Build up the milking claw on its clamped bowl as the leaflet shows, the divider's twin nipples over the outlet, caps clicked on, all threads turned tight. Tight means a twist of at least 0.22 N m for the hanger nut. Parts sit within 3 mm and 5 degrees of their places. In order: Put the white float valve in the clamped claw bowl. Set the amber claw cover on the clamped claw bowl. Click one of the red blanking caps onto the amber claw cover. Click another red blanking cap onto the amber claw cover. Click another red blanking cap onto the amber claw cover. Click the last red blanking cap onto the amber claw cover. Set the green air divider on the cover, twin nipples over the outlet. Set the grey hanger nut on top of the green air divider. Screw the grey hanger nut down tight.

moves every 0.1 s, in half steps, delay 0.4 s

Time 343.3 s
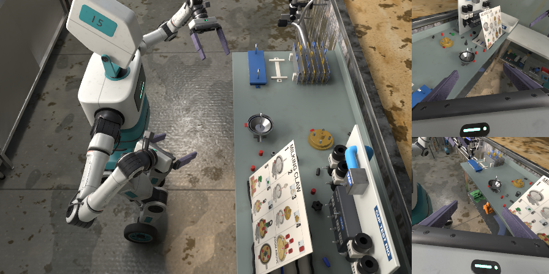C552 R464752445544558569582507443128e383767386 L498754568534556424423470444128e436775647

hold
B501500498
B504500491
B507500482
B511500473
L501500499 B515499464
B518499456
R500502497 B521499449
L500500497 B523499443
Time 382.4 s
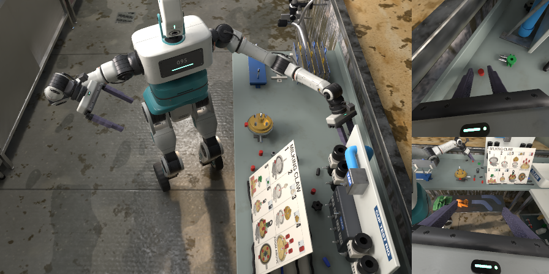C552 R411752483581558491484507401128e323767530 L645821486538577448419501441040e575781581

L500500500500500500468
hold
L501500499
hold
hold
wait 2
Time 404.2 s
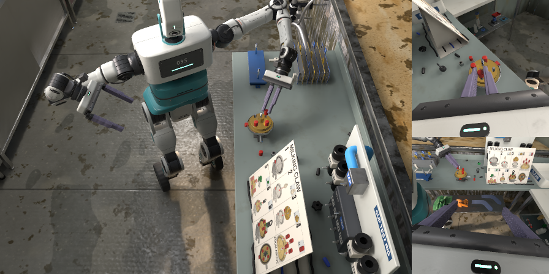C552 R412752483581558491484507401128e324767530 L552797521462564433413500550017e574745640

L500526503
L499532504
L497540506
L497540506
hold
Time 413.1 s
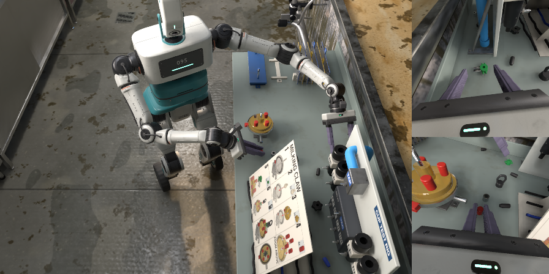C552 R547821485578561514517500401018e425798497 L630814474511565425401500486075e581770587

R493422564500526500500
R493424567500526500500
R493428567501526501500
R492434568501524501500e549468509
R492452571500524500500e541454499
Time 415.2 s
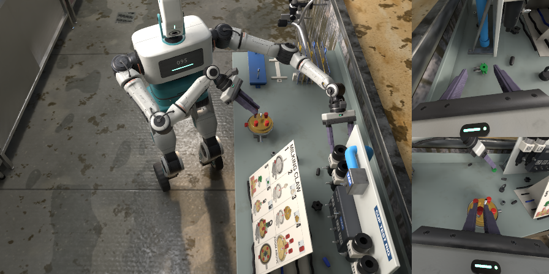C552 R542795522574561472464500407018e439781496 L630814474511565425401500486075e581770587

R500524500
R499526499
R497526500
R497538500
R496546499503500506500
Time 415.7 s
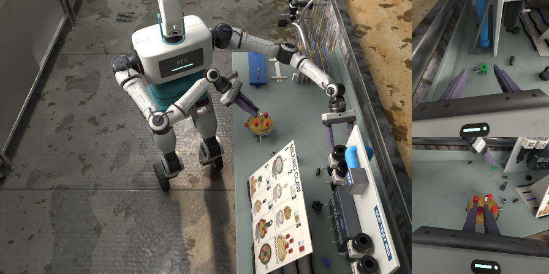C552 R542799522574561472464500407018e438779494 L630814475511565425401500486075e581770587

R496546499
hold
hold
R499528499
R499522499
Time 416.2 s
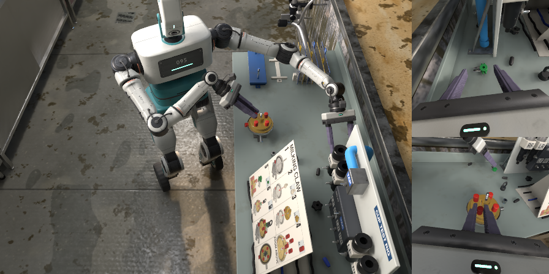C552 R542802522576558471464500407019e436782494 L630814475511565425401500486075e581769587

R500514500
R500508500503500508511
R500504500
R501502499
hold
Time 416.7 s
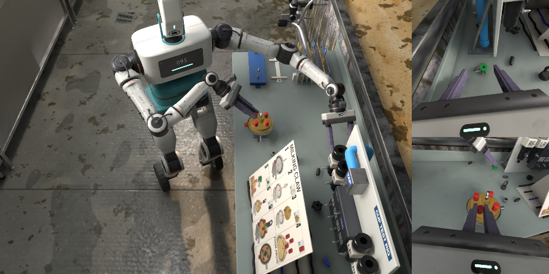C552 R542803522576559471464500407018e436782494 L630814475511565425401500486075e581770587

hold
hold
hold
hold
L504516487
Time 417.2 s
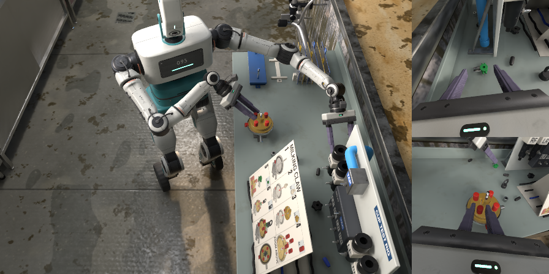C552 R542803521574561472464501407029e437781494 L630814474511565425401500486075e581770587

L506532473
R500500500 L505536467501500499500
L506532470
L504528474
L503524479
L504514487
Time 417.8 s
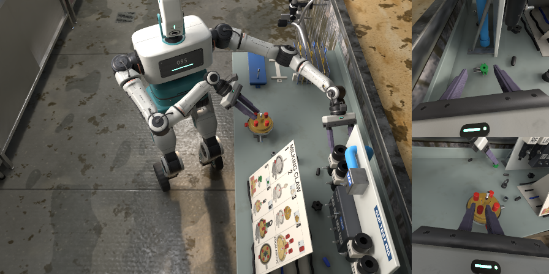C552 R542803522574561472464500407029e437781494 L631817472510566425401500486075e579771583

hold
hold
L501500501500500500466
L500502500
hold
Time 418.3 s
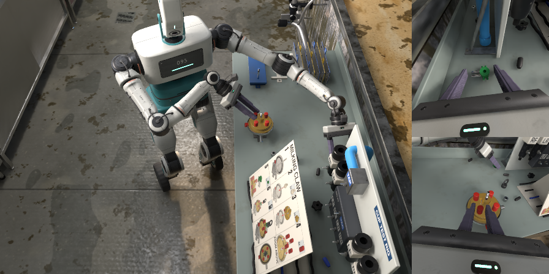C552 R542803522574561472464500407029e437781494 L632824465511566426401501486075e575772571

hold
hold
hold
hold
hold
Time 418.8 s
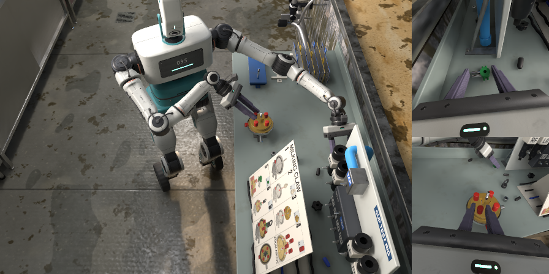C552 R542803522574561472464500407029e437781494 L632824465511566425401501486063e575772571

R489490503 L500482500
R476478508 L499464501500502500500
R465468509 L485450508500510500500
R459464503 L467450516500518500500
R450464487500496500500 L450458522500526500500
R439466469500494503532 L438468527500534500500
R431468457500492503500 L433472529499538501500
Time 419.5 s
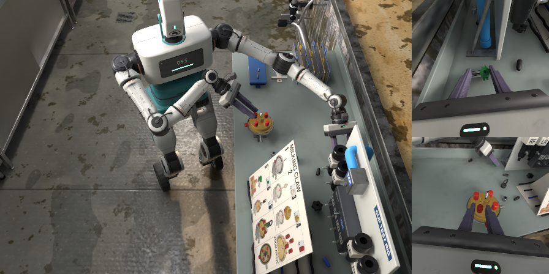C552 R540800522574561472464500407029e436780493 L632820465511566425401501486051e576771572

R430468452500490503500 L434472532500536503500
R428468451500490503500 L434472532501536501500
R427468450500490503500 L434472532500538500500
R430468450500490503500 L434472532499538501500
R436472455500492503500 L435472533500536503500
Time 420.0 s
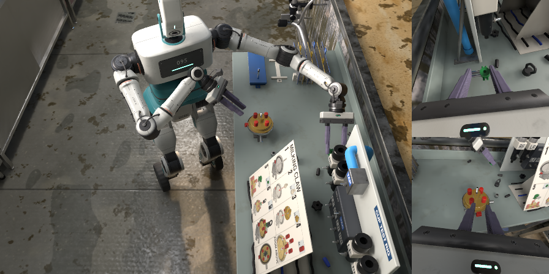C552 R525791517575562475468500405032e424777486 L618810472492566425401501512051e580769583

R450478466501494501500 L435472533501536501500
R468486476501496501500 L438472533500536500500
R485494487 L437472534500536500500
R496498496 L437474534500536500500
L437472534500536500500
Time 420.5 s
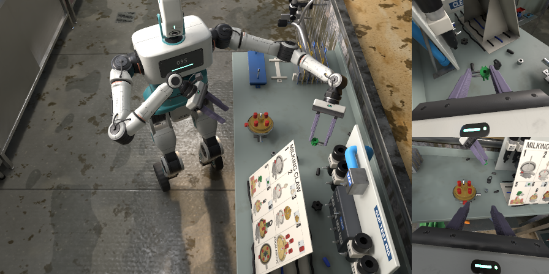C552 R505782504575564482477500403061e398774479 L600802480466566432411501545051e581767588

L438472536501536501500
L438472536501536501500
L438474536501536501500e500488492
L437474537500536500500
L439474537500536500500
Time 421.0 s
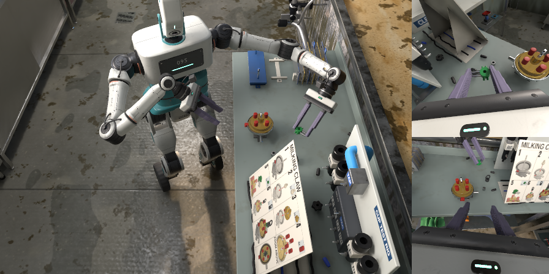C552 R500780501575564484479500402061e392773479 L583794490446566447431501572051e582765589

L439476537501536501500
L439478537500538503500
L439480537500536500500
L441484535500536500500
L445496537501534501500
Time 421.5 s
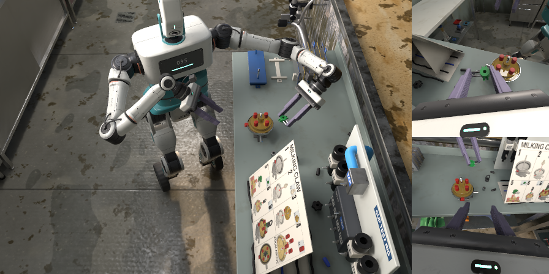C552 R500780501575564484479500402061e392773479 L566787500432566469459501591051e582763587

L451508534501530501500
L466520523500522500500
L482528511500512500500
L494520503
hold
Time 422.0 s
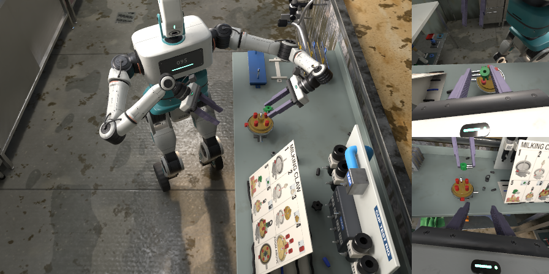C552 R500780501575564484479500402061e392773479 L549783510425566494492501600051e581763583

hold
hold
L500500500
L500504500
L501510499500498500500
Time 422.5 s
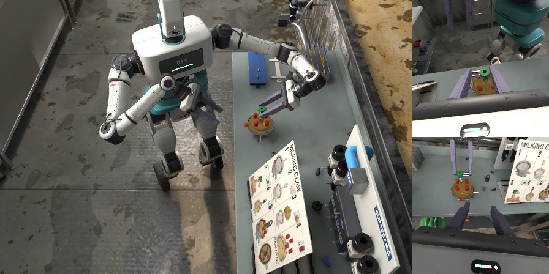C552 R501780501575564484479500402061e392773479 L544787514425566502503501600051e580765582

L501514499
L500516500
L500520500
L500526500
L500528500
L500526500
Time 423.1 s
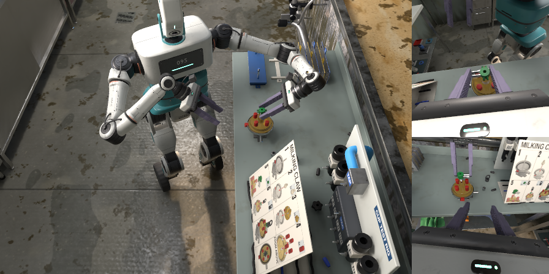C552 R501780501575564484479500402061e392773479 L545789513425566501502501600051e580766583

L500518500500500500519
hold
hold
hold
hold
